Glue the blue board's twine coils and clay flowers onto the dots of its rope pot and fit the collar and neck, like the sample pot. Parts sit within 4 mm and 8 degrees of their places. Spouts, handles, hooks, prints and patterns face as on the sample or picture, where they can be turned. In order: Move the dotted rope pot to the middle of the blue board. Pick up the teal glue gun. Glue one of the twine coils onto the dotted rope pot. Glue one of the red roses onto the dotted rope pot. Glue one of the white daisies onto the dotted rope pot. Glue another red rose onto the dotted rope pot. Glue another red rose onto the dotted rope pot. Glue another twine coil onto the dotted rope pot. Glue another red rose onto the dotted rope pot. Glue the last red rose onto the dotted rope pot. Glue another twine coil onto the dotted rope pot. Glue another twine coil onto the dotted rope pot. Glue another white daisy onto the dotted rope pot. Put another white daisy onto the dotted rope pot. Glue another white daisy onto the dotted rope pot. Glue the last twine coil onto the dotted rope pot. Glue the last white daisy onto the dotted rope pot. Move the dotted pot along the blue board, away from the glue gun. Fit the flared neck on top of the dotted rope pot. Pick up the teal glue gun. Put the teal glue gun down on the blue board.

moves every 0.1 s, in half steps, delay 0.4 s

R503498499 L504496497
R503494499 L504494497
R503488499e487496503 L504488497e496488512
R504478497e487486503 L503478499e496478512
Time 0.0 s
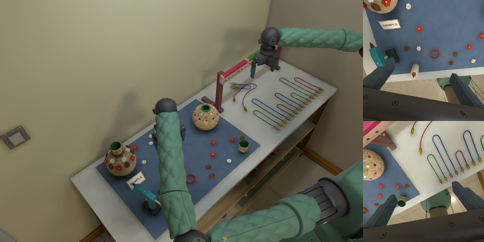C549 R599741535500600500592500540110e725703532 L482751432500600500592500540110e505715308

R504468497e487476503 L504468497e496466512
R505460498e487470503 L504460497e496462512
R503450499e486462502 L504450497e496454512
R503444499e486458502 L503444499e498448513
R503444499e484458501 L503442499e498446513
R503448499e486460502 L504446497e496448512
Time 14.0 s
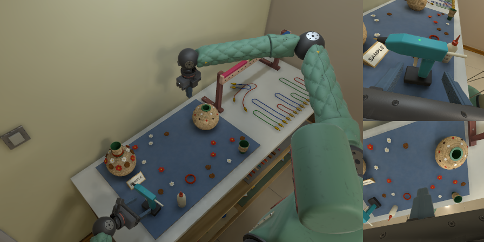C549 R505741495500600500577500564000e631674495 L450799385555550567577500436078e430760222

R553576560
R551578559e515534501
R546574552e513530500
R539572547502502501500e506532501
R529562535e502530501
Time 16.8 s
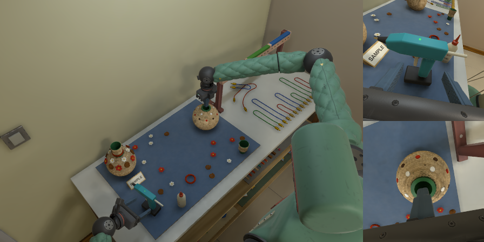C549 R527787524500600500579500562000e646695495 L449799385555550567577500436078e430760222

R501512498500500500515
hold
hold
hold
hold
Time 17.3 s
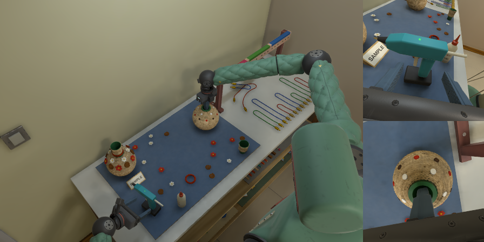C549 R528793524500600500579500562000e645697496 L450799385555550567577500436078e430760222

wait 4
R503492499
R503490499
R503484499
R501480498 L501496498
R501480498
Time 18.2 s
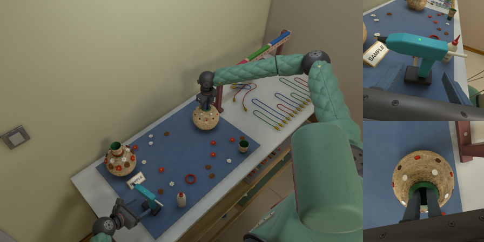C549 R527794524500600500579500562013e645697496 L450799385555550567577500436078e430760222

R502482496
hold
hold
hold
R496492494500500500505
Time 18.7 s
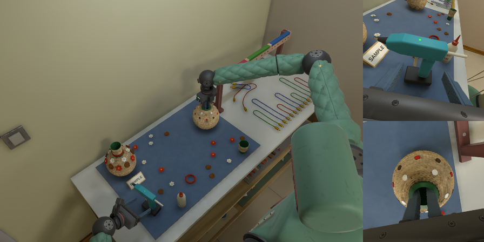C549 R528792524500600500579500562013e645697496 L450799385555550567577500436078e430760222

R494490486
R486488470
R480486459
R472484444
R467484432
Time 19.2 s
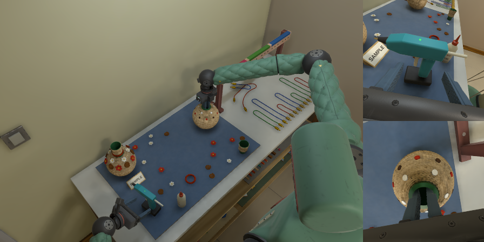C549 R527791523500600500579500562013e645696495 L449799385555550567577500436078e430760222

R463484423e460496504
R459486417e448496505
R455490412e444498505
R454492410e442500504
R455498410
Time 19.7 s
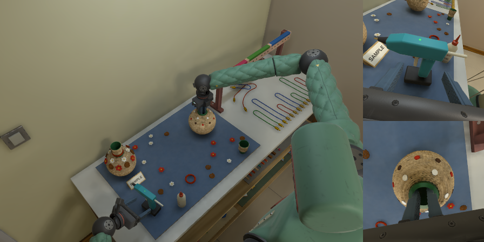C549 R521789510500600500579500562015e642696496 L449799385555550567577500436078e430760222

R458500414 L503498499
R460502419
R466504429
R472504439
R478502451e455506500
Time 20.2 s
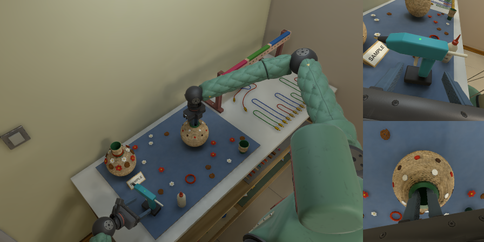C549 R509789488500600500579500562015e631695497 L449799385555550567577500436078e430760222

R487498469e467502499
R493498479e476504499
R498502490e482506500
R502506496
R502504501
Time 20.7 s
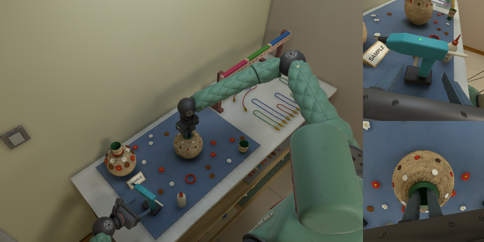C549 R501791473500600500579500562015e619697497 L449799385555550567577500436078e430760222

R504502500
hold
R504496500
hold
hold
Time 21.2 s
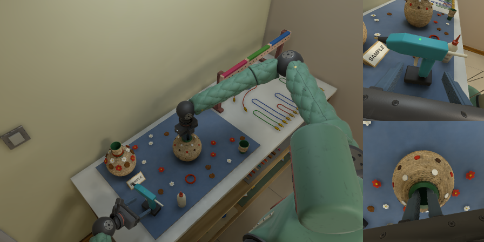C549 R499794471500600500579500562015e617697497 L449799385555550567577500436078e430760222

R503496499500500500497
hold
hold
R504496500499500502509
R504496502500500500497
R504496502500500500500
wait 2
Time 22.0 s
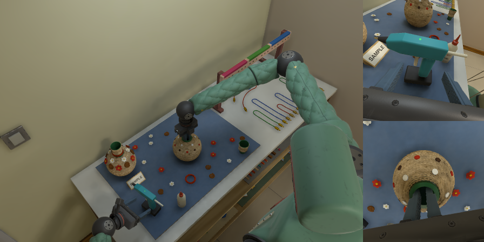C549 R499794471500600500579500562012e617698497 L449799385555550567577500436078e430760222

hold
hold
hold
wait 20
R503498499500500500497
hold
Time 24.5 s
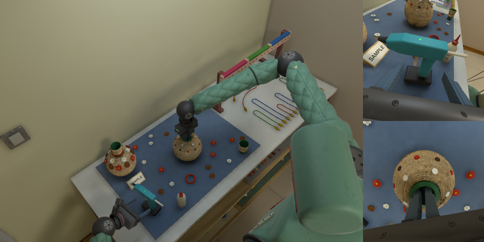C549 R500793471500600500579500562008e617698497 L449799385555550567577500436078e430760222

hold
hold
hold
hold
hold
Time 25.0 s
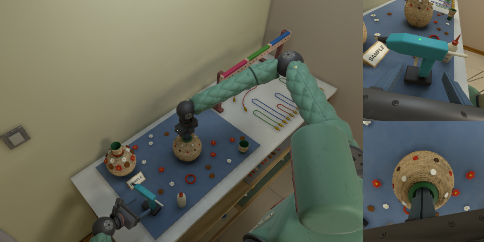C549 R500794471500600500579500562001e617698497 L449799385555550567577500436078e430760222

R503494499
R503488499
R503478499
R503468499
R503460499
R503456499
R503460499
R502468501
R502478501
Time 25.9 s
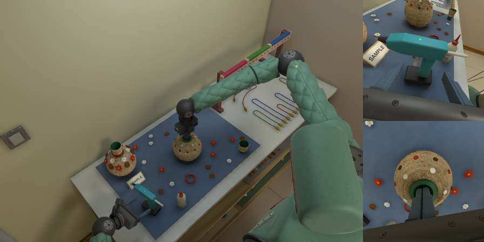C549 R500791471500600500579500562001e618696497 L449799385555550567577500436078e430760222

hold
hold
hold
hold
hold
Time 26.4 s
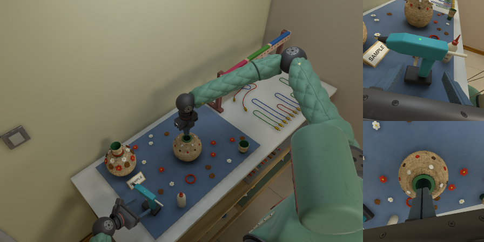C549 R500782471500600500579500562001e619693497 L449799385555550567577500436078e430760222

R504498500
hold
R504498500
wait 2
L510504507504498497500
L519514516507498495500
L529522530511498492500
L536524540513496491500
L537524543512496490500
L531518536508496493500
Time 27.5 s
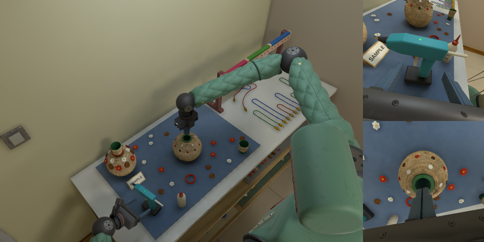C549 R500781471500600500579500562001e619692497 L450799385555549567577500436078e430761222

L522508527
L516504517
L510500507
hold
L503498499
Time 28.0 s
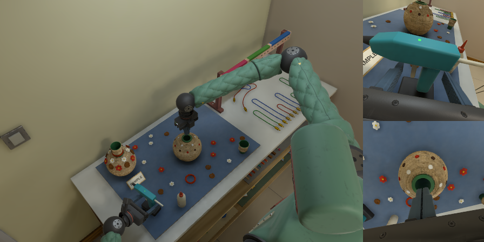C549 R500781471500600500579500562001e619693497 L457805394557538573579500439078e436775228

L503498499500500500466
hold
hold
hold
hold
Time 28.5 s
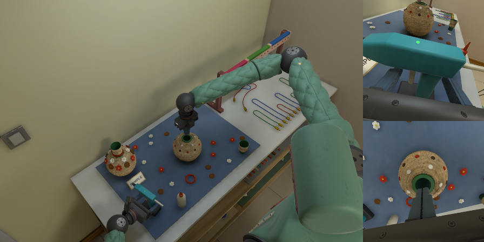C549 R500781471500600500579500562001e619692497 L459806396556538573579500439078e437777230

hold
L502494501
L502482501e492496512
L504466504497502496500e487492518
L510448516490504488500e479492537
L517438533485504481500e473500558
L525432553479504474500e472508582
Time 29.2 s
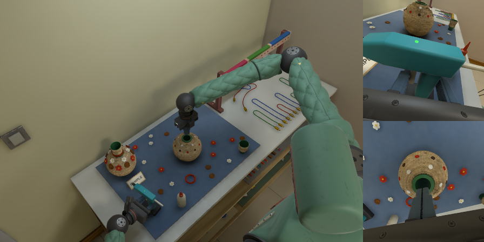C549 R500781471500600500579500562001e619693497 L459806396556538573579500439045e437777230

L534436566477506470500e474518601
L541442574477508470500e477518612
L545448576476506472500
L549448576474506471500
R503498499500500500540 L553452573474506471500
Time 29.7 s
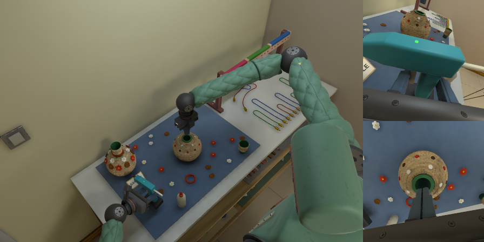C549 R500781471500600500579500562001e619692497 L462795403563537568577484438045e431775239

R496504509500500500540 L557454573474508471500
R486512520496500498540 L556458571474506471500
R471522535495500497540 L560458573472506470500e503508614
R461532547494500495522 L560460568473506473500
R450540560492500494500e429530494 L563460565473506473500
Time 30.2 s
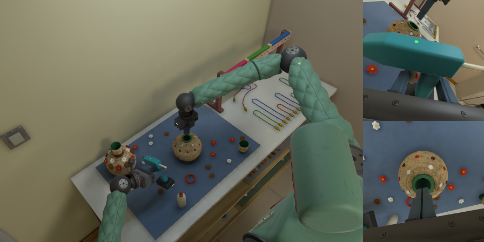C549 R500781471500600500579500562001e619692497 L473782423576533556564451441045e427778266

R445546564490500493500 L569460564473506473500
R444548566490500493500 L568462561472506475500
R445548564491500491500 L571462558471506474500e524502599
R445552564491500491500 L574462557471506474500e528500597
R449556562490500493500 L578466555471506474500e533504595
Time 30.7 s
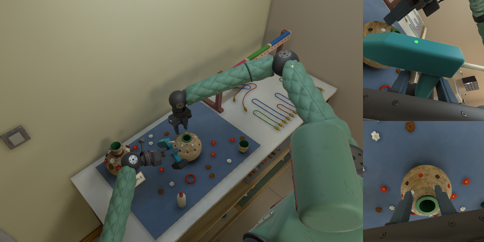C549 R491789481504600494579500562044e610697496 L489772441587524544545424453045e428780293

R456562552492500494500 L578470550472506475500e538506589
R466562541492500494500 L581472548472506475500e541508583
R476550526496500496500 L577476543473506478500
R489540513497500496500 L572486536474504480500
R496520503 L555498525479504485500
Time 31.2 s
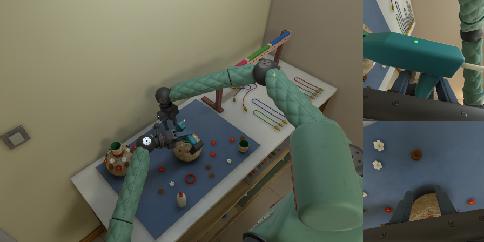C549 R477803499512598484579500562044e591707492 L507764457593513533522406474045e434780316

L536506513486502488500
L518504504
hold
R499496497500500500500 L499496497500500500500
hold
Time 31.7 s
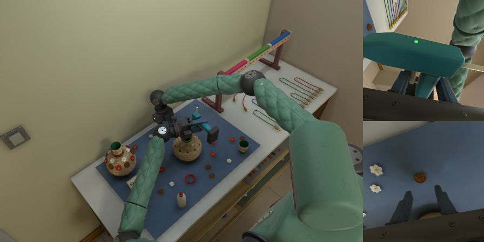C549 R472816505516597479579500562044e579716488 L525760468596502527503400496045e443782332

R499502497 L501500498
R499526497 L502520496501500498500
R497550496500500500497 L501542494503500499500e519520498
R497552496 L500542496e517518497
R498532495 L497524496e512510504
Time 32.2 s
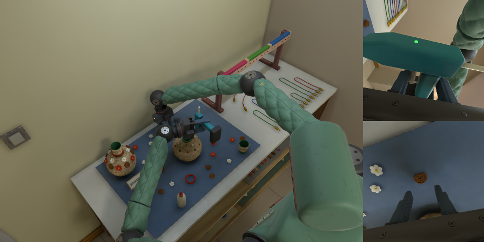C549 R471815505516597480579500562044e579716488 L528761469596500526501400500045e445784334

R501510498502500501497 L502510496e510506507
Le507502508
hold
R502496496500500500497 L499494497500500500490
L499496497500500500490
